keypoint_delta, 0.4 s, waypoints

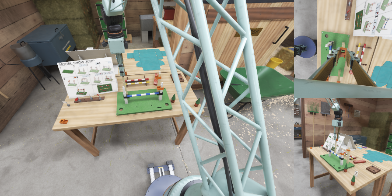R -176 486 686, 0 100 0, -13 0 99, 25. Base. Camera 754, 0 75 66, 100 0 0

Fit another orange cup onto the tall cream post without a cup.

R500514500499499509501500492 B500500500
